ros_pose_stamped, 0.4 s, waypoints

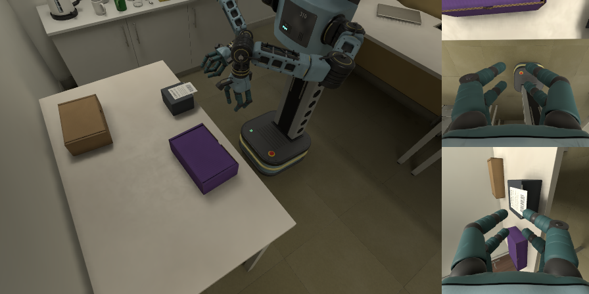R 527 -82 940, 91 0 -42, -42 1 -91, 22, tips 19 -19 131, 19 19 131, -19 19 131, -19 -19 131. L 553 199 982, 0 0 -100, 0 -100 0, 30, tips 18 23 131, 19 -23 131, -19 -23 131, -19 23 131. Base. Camera 975 737 1618, -33 -49 -80, -85 52 3
right_pose: {position: {x: 0.5267, y: -0.0821, z: 0.9399}, orientation: {x: -0.595, y: 0.598, z: -0.378, w: 0.382}}
right_gripper: {position: 0.0220}
right_thumb: {thumb_x: 0.0187, thumb_y: -0.0191, thumb_z: 0.1311}
right_index: {index_x: 0.0186, index_y: 0.0191, index_z: 0.1309}
right_middle: {middle_x: -0.0186, middle_y: 0.0193, middle_z: 0.1307}
right_ring: {ring_x: -0.0186, ring_y: -0.0189, ring_z: 0.1311}
left_pose: {position: {x: 0.5530, y: 0.1987, z: 0.9816}, orientation: {x: -1.000, y: 0.000, z: 0.002, w: 0.002}}
left_gripper: {position: 0.0298}
left_thumb: {thumb_x: 0.0185, thumb_y: 0.0232, thumb_z: 0.1311}
left_index: {index_x: 0.0186, index_y: -0.0228, index_z: 0.1310}
left_middle: {middle_x: -0.0186, middle_y: -0.0230, middle_z: 0.1313}
left_ring: {ring_x: -0.0186, ring_y: 0.0232, ring_z: 0.1309}
base: {forward: 0.0000, left: 0.0000, turn_left: 0.000}

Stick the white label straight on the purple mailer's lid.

right_pose: {position: {x: 0.5286, y: -0.0791, z: 0.9391}, orientation: {x: -0.595, y: 0.598, z: -0.378, w: 0.381}}
right_gripper: {position: 0.0219}
right_thumb: {thumb_x: 0.0187, thumb_y: -0.0192, thumb_z: 0.1312}
right_index: {index_x: 0.0186, index_y: 0.0196, index_z: 0.1310}
right_middle: {middle_x: -0.0186, middle_y: 0.0196, middle_z: 0.1308}
right_ring: {ring_x: -0.0186, ring_y: -0.0193, ring_z: 0.1310}
left_pose: {position: {x: 0.5553, y: 0.2019, z: 0.9797}, orientation: {x: -1.000, y: 0.000, z: 0.003, w: 0.000}}
left_gripper: {position: 0.0303}
left_thumb: {thumb_x: 0.0185, thumb_y: 0.0234, thumb_z: 0.1311}
left_index: {index_x: 0.0186, index_y: -0.0231, index_z: 0.1311}
left_middle: {middle_x: -0.0186, middle_y: -0.0233, middle_z: 0.1313}
left_ring: {ring_x: -0.0186, ring_y: 0.0235, ring_z: 0.1310}
base: {forward: 0.0002, left: 0.0003, turn_left: 0.001}
